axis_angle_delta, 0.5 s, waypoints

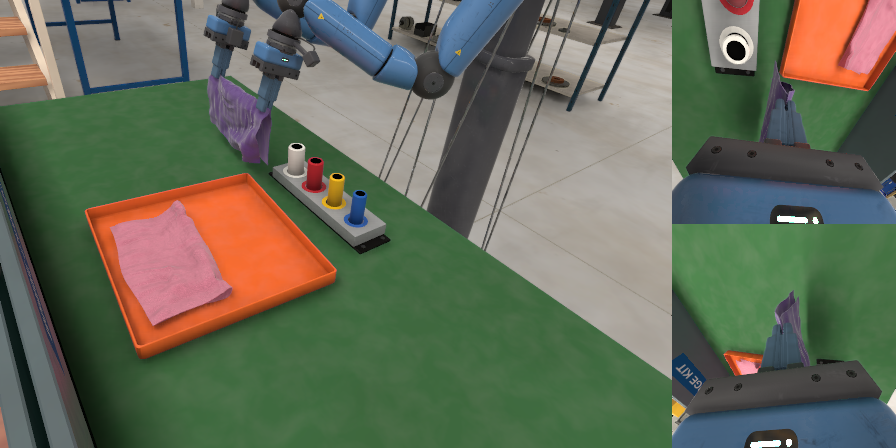R 576 -232 186, 31 5 -95, -93 -17 -31, 2. L 534 -11 186, 31 5 -95, 93 17 31, 2. Base. Camera 847 870 569, -42 -69 -60, -89 45 10

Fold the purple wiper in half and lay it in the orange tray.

right position: 5.2 11.0 -0.1; rotation: 0.22 -0.48 -0.85 1.3; gripper: 0.0
left position: 5.6 11.1 -0.1; rotation: 0.27 -0.61 -0.74 1.7; gripper: 0.0
base: 0.0 0.0 0.0
